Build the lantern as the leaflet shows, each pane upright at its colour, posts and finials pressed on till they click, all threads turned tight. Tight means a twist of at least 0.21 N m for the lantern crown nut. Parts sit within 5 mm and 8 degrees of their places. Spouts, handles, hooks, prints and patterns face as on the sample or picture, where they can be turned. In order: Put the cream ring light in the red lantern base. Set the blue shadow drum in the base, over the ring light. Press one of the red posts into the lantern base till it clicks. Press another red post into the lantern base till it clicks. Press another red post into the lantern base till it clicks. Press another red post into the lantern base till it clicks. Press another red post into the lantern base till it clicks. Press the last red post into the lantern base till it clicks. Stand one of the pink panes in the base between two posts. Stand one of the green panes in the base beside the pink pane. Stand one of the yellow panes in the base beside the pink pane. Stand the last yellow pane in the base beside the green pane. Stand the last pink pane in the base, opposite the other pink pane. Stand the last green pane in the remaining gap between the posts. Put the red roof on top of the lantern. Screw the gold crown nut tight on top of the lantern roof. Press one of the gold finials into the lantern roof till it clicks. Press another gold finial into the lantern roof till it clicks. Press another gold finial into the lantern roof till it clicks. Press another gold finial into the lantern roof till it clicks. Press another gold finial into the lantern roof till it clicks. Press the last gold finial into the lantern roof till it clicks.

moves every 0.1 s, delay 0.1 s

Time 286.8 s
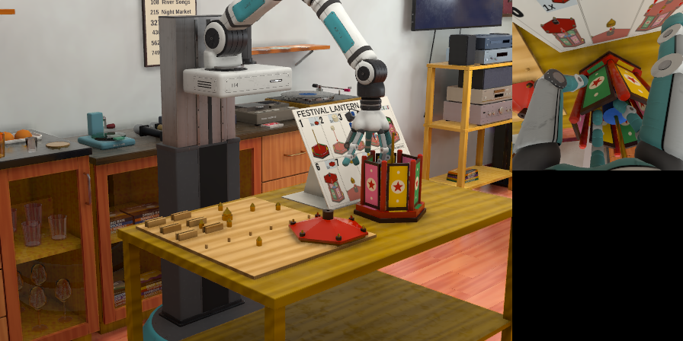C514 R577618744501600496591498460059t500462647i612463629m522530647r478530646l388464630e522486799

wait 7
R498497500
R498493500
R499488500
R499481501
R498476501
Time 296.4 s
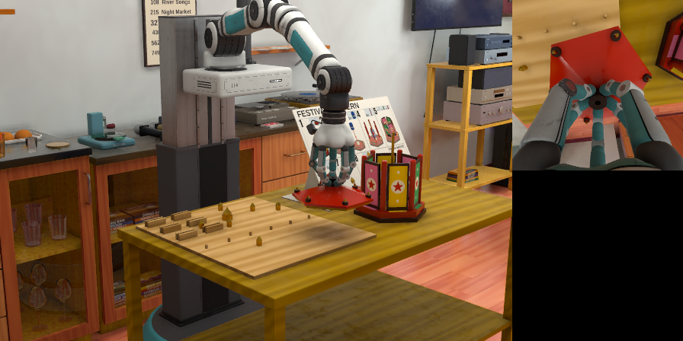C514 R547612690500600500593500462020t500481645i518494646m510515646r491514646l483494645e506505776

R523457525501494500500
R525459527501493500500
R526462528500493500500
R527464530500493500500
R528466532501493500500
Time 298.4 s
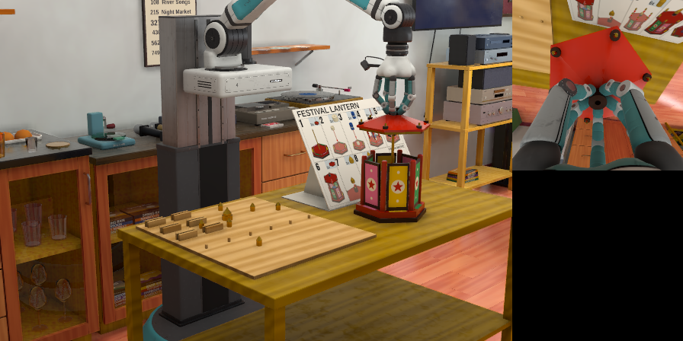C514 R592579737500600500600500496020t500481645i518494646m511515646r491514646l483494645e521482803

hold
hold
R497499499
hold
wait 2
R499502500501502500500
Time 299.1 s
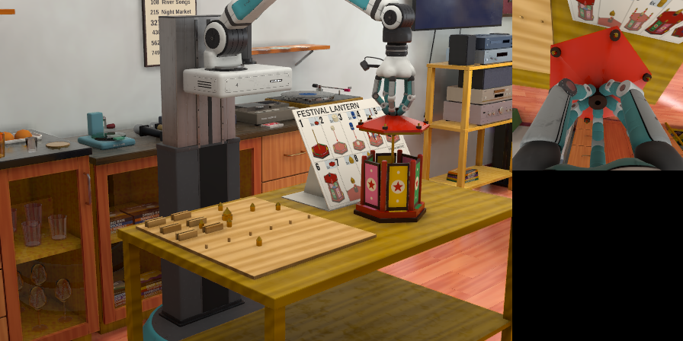C514 R591580737500600500600500496020t500481645i518494646m511515646r491514646l483494645e521482803

R499507499501504499500
R498509499
R498507500
R498507500500500500500
R498508500
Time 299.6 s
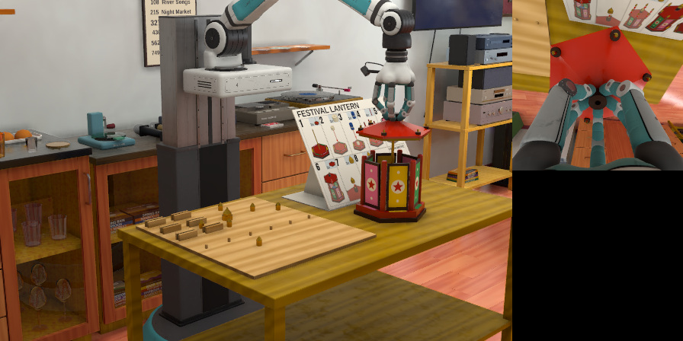C514 R592584737501600501600499493020t500481645i518494646m511515646r491514646l483494645e522484801

R498513500
R498518500
R499521500
R499521500t501522485i468512475m485471477r515473478
R499516500
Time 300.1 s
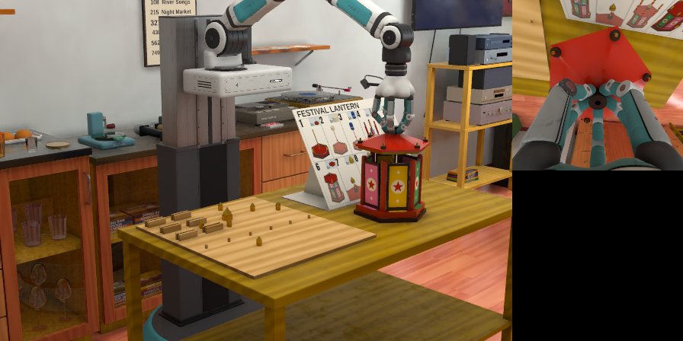C514 R592595736500600501600500493020t500481645i518494646m511515646r491514646l483494645e524488799

R498510500
R498506501
R498505500
hold
hold
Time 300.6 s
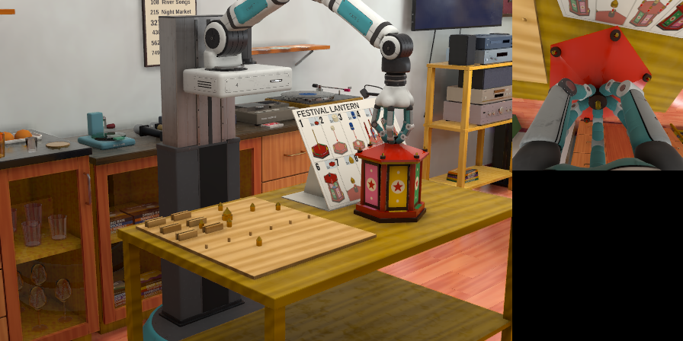C514 R591600736501600501600499493020t500481645i518494646m511515646r491514646l483494645e525490799

hold
hold
R499499501t501517490i475509483m487478484r512479485l522510485
Rt500506497i491503495m496491496r504492496l508504496
R498500500t500499500i500500501m501500500r500501500l500500501
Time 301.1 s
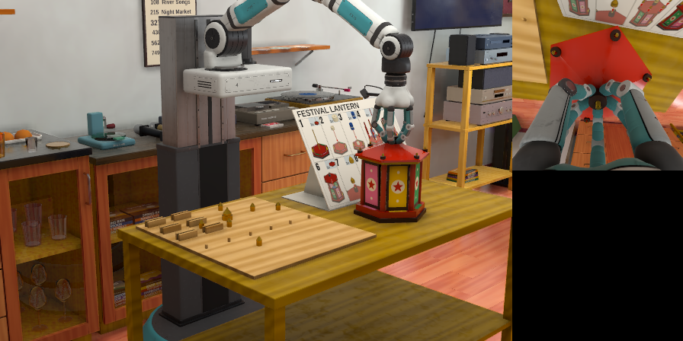C514 R592600737501600501600499493021t500481645i518494646m511515646r490514646l483494646e525490799

R498500500i501500500l499500500
Rt500500499m500500499r500500499
Rt500500499i500500499m500500499r499500499l499500499
Rt500498499i502499499m501502499r498501499l497499499
Rt500492500i508498500m505507500r494507500l492498500
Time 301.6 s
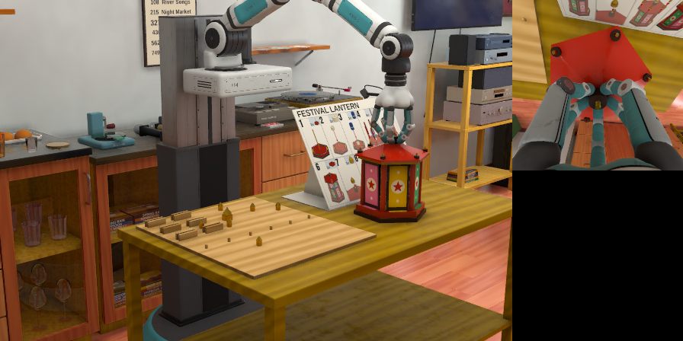C514 R592600737501600501600500493026t500478645i520493646m513517646r489516646l481493646e525490799

Rt500487501i513496500m508511500r491512500l486496500
Rt500487502i514496501m508511501r489514501l482495501
Rt500491501r493509501l488496501
Rt500497501l495499501
Rt500499500
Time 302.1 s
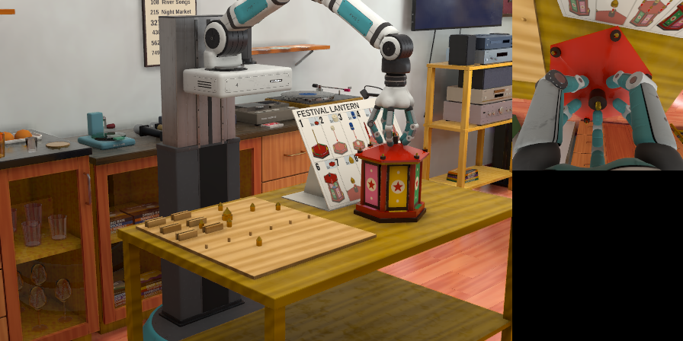C514 R592600737501600501600500493057t500463647i535489647m521529647r478530646l464489646e525490799

hold
Rl501500500
hold
R499498500
hold
R498497500
R498491500
R498484500
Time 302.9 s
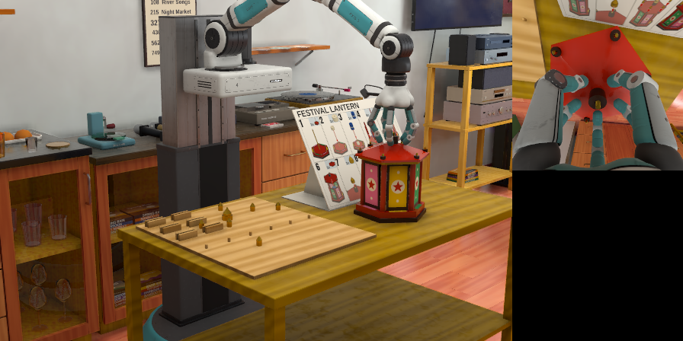C514 R592598737500600501600500493057t500463647i535489647m521529647r478530646l465489647e525490799

R497478500
R492475499500499500500
R480479497500495500500
R467487495500491500500
R456495492500488500500
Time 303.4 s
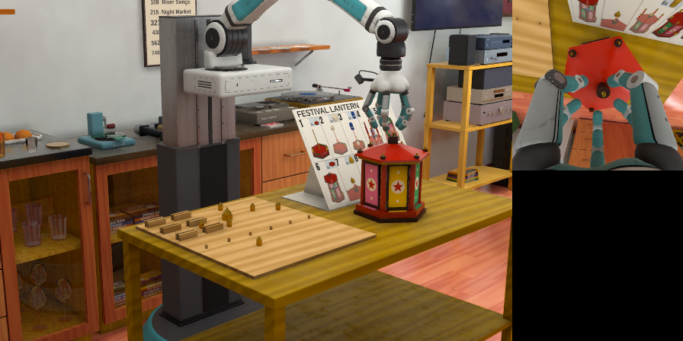C514 R584588735501600501600499500057t500463647i535489647m521529647r478530646l465489647e518481801

R450501491500487500500
R448506491500487500500
R448509491500487500500
R448511491500488500500
R449512491500488501500
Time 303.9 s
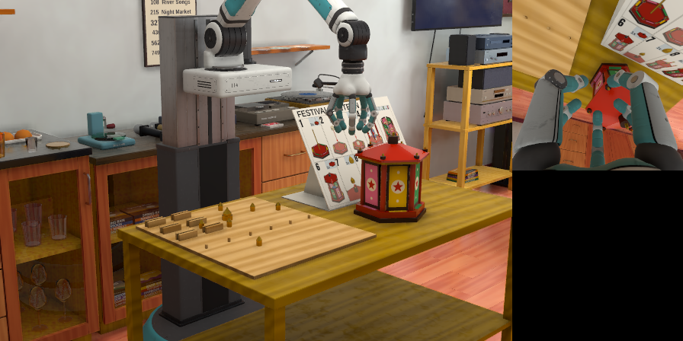C514 R556592730501600501597499525057t500463647i535489647m521529647r478530646l465489647e506473799

R450513492499488501500
R450515492499489500500
R450515491500489500500
R450516491500489501500
R451518492499489501500
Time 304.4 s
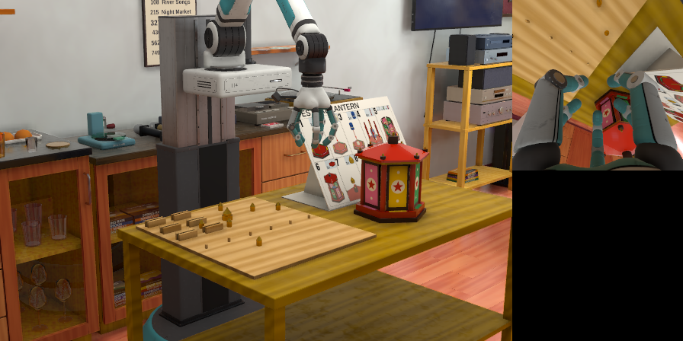C514 R529601725501600501589499545057t500463647i535489647m521529647r478530646l465489647e495472795

R452519493499489500500
R452520492500489500500
R452521492500490501500
R453523493500490501500
R454524493499490500500
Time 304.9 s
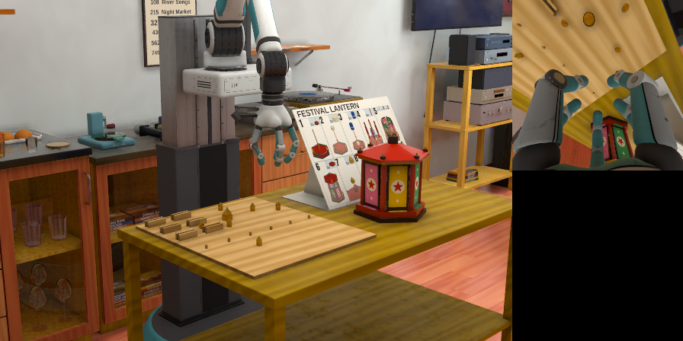C514 R502613720500600501578499563057t500463647i535489647m521529647r478530646l465489647e485476788

R456526493499491500500
R458527493499492501500
R462528494500493501500
R468527495500496500500
R477524497499498500500
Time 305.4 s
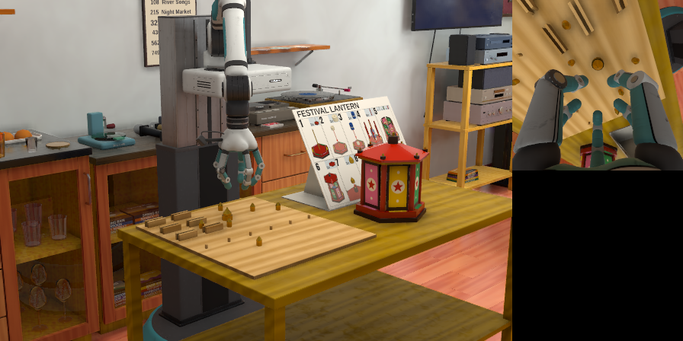C514 R481628716501600501568499573057t500463647i535489647m521529647r478530646l465489647e475485778

R485521499
R492516500
R496511500
R498507501
R499504501
